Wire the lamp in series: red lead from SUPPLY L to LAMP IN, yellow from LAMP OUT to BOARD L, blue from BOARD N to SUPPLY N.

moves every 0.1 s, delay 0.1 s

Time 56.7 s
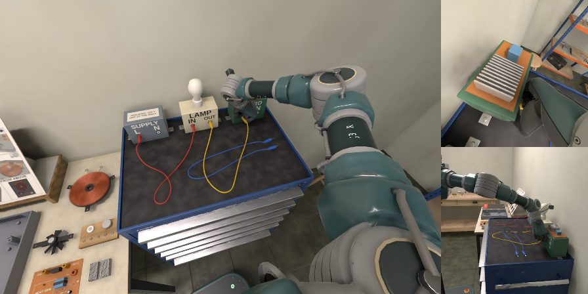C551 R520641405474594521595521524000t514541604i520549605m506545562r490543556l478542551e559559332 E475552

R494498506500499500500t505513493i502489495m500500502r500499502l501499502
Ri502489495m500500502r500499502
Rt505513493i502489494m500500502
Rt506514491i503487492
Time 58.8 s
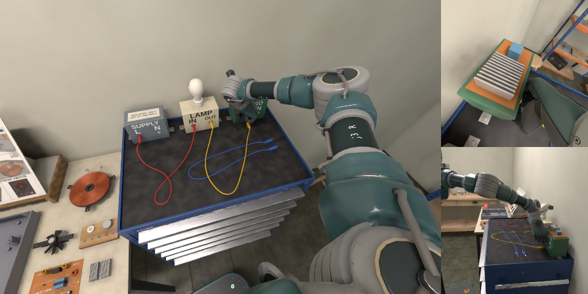C551 R521642404474594520595521525000t511544605i521548605m506543572r490540564l479539558e560559331 E475552

Rt505497501i500506503m500500497r500501498l500501498
Rt504497501m499500500r500501500l500499500
Rt504499500i500504502m500500501r500500502l500499501
Ri501503501m500500501r500500501
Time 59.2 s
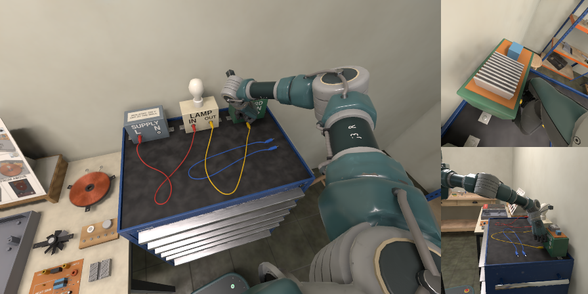C551 R521642404474594520595521525000t512542605i521549606m506544568r490541561l479540555e560559331 E475552

R502499500l500501500
R503498499m500500499r500500499
hold
R502497500l500500499
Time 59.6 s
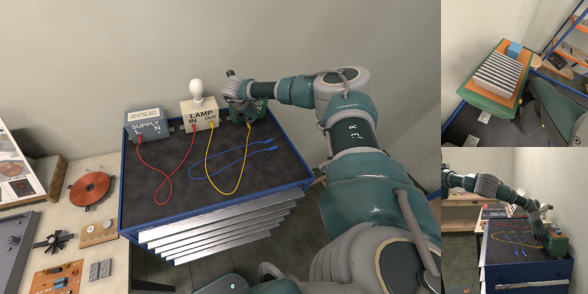C551 R521642403474594520595521525000t514541605i521550606m506544569r490541562l478540556e561559331 E475552

hold
hold
R509501488502501494500t502500500
R517505477503503488500t502495501i500506502m500500501r500500501l501500501
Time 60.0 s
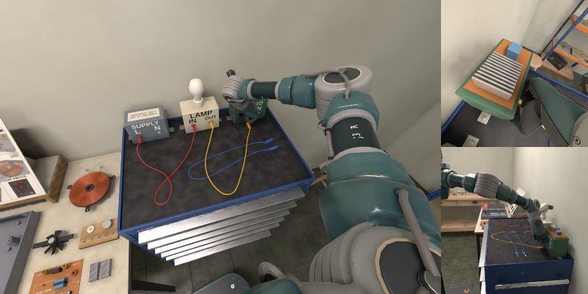C551 R521642403474594520595520525000t514541605i521551606m506544569r490541561l478540555e561559330 E475552

R520508470503504485500t501488501i498513502m500500504r500500502l501499503
R517506472503503486500t501485501i498515501m500500505r500499505l500499504
R510503482502502491500i498511500m500500504l500499503
R504501492t501495500i498505500
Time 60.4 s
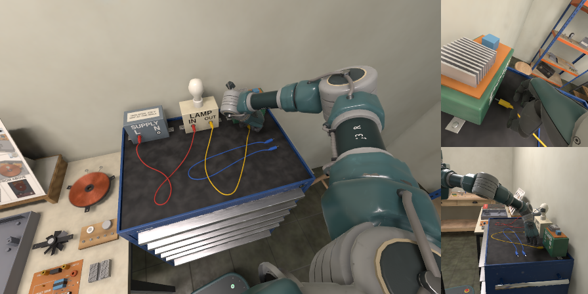C551 R529645393494596526598501521011t516528606i520565608m506543573r491540565l479539558e564559329 E475552

Rt500499500l500500501
Ri499500500
R499500499t500501500i499499500
R498501503
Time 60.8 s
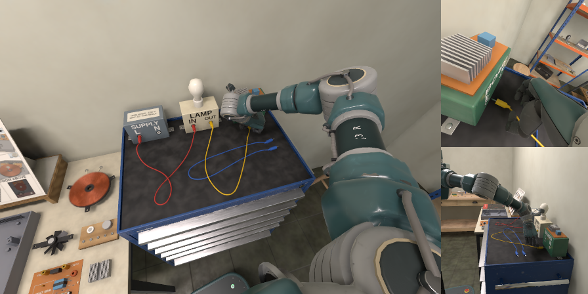C551 R530645392495597526598500520015t516526606i518568608m506543574r491540566l478539560e564559329 E475552

R497502508
R496503512500499500500t501501500i500499500
R496505513
R497509510500499500500
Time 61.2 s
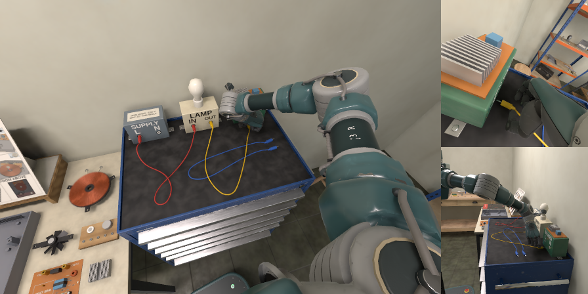C551 R529646396495597525598500521013t517527606i518567608m506543574r491540566l478539560e561560330 E475552

R498512505
R499511501
R500507499
R500504498
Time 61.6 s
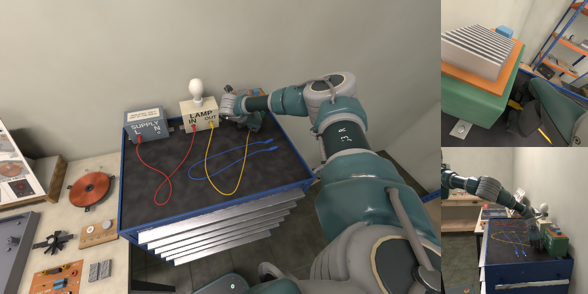C551 R528651399494597525598500521013t517527606i518566608m506543574r491540566l478539560e558563330 E475552

R500503498
hold
hold
R499501499t500504501i500495500
hold
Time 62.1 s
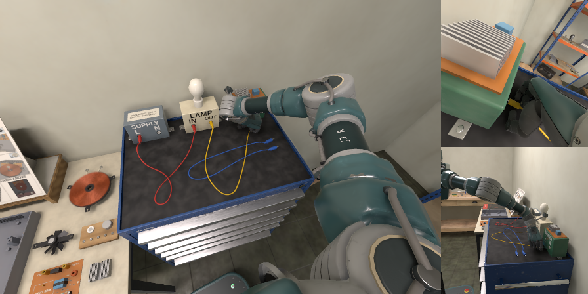C551 R529652399494597525598500521013t517527606i518566608m506543574r491540566l478539560e558564331 E475552

R500502499i500495500
Rt500503500i501495500
R501502498i501495500
Rt500502500i501495500
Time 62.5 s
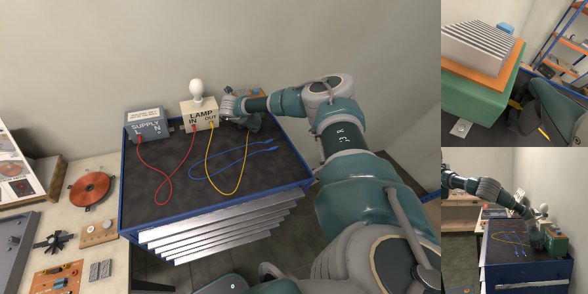C551 R528652399494597525598500522006t518531606i518561608m506543574r491540566l478539560e557564331 E475552

Rt500503501i500495500
Rt499500500i500499499
Rt500503499i500497498m500500499r500501498l501500499
Rt500506497i501495496m500500497r500500497l501500497
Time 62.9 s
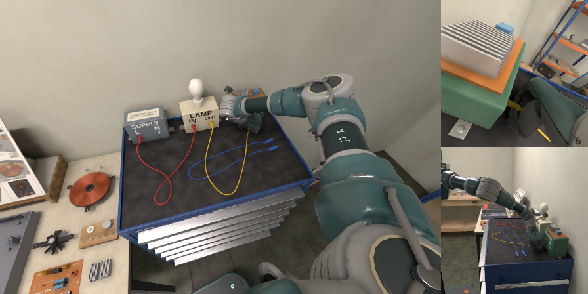C551 R529652399494597526598500521003t518532606i518557608m506543574r491540566l478539560e557564331 E475552

R500501498i501494496
R500500498t500507498i501492497m500500497r500500497l501500497
R500497498m500500497r500500497l501500497
R500494498m500500497
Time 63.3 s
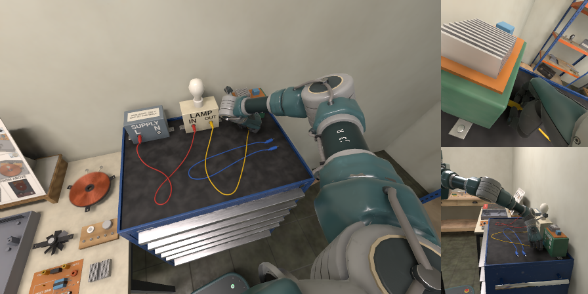C551 R528652399494597525598500521001t518534605i519557607m506543571r491540563l479539557e557564331 E475552

R500489498t500505498i501494497m500500497r499500497l500500498
R499484498t501503498i501496498m500500497l500500498
R499486498t501502498i501497498m500500497r500501498l500501498
R499492499m500501498r500501499
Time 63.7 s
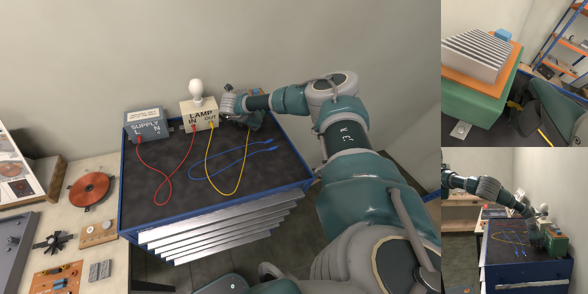C551 R529648398495597525598500521001t517534606i518557608m506544567r490540559l479539554e559562330 E475552

Rr500502499l500501500
Rt500502499l500501500
hold
R501494493499500501500t500503498i501494497
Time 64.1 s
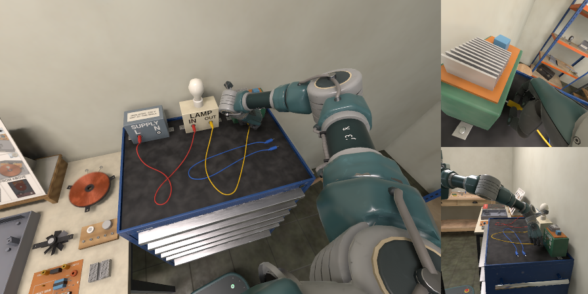C551 R528647399494597525598500521002t518534606i519557608m506544565r490541558l479540553e559561330 E475552

R502486485t500504498m500500499r499501499l500501499
R502479475497500506500t500505497i501493497m500500498
R500480465493499512500r500501498
R498490467491498514500t501507497i501492497l500500499
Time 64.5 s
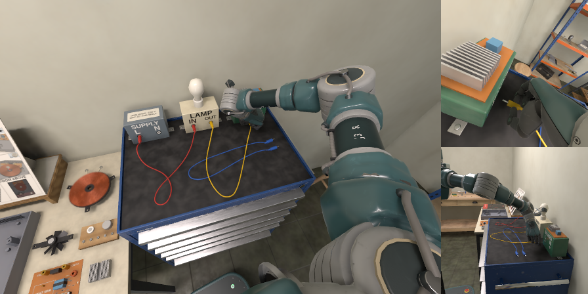C551 R529642393491597523598504522002t518534606i519557608m506544564r490542557l478542552e565558328 E475552

R495507480493498511500t501508496i501491495
R494515493496499506500t501506497i501493496
R495510498t500505498i501494497m500501500
R497501499499500501500
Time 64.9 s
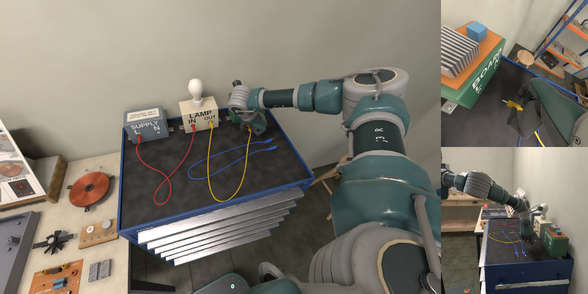C551 R527643385476596514595520522001t518534606i519556608m506544563r490543556l478542551e573557326 E475552

hold
R501499498
hold
hold
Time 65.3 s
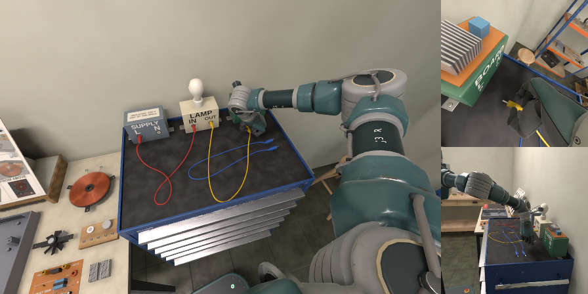C551 R527643385475596513595521522002t517534606i518556608m506545563r490543556l478542551e573558325 E475552

R497499507502501500500
R495498516503502500500e489499505
R494498521504502501500e485499507
R494498521504502501500e486501506
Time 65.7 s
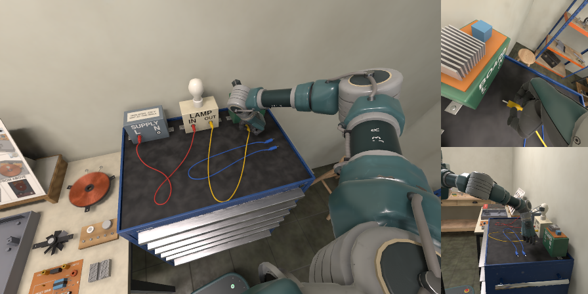C551 R526643388476596515595521521002t517534606i518556608m506545563r490543556l478542551e571558326 E475552

R495498518
R496499514
R497498510
R497499507501500500500
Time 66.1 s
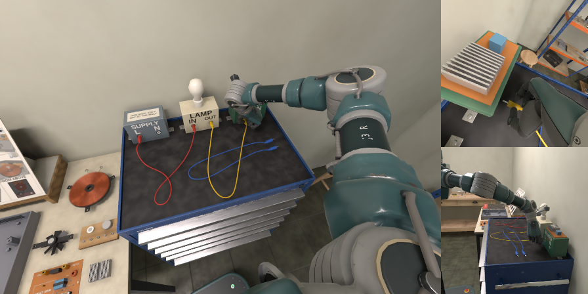C551 R524643396475595519596521520002t517534606i518556608m506545563r490543556l478542551e566558328 E475552

R497499505
R498499504
hold
Rt502507496i501493496
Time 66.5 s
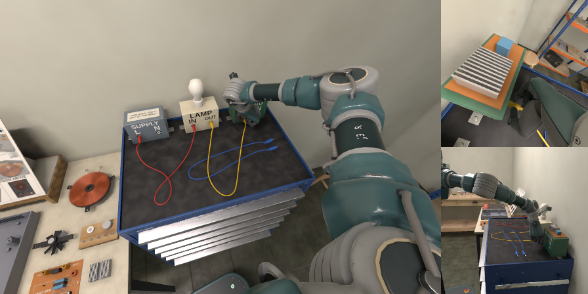C551 R523643399475595519596521520002t517534606i518556608m506545563r490543556l478542551e563559329 E475552

Rt503508495i502492495
Rt503509495i502490495
R498499500t503513493i503487492
R497498501t503520488i504481487m500499501r500500501l501500501
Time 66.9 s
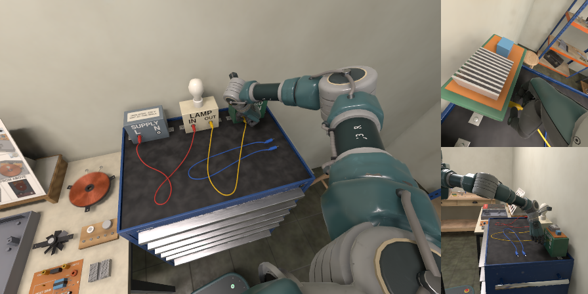C551 R523643400475595519596521521001t517534606i519556608m506545563r490543556l478542551e563559330 E475552

R496498503t504524483i505477482
R495498505m500499500
R495498505t505525483i506477482m500501499r499501499l500500499
R495497506
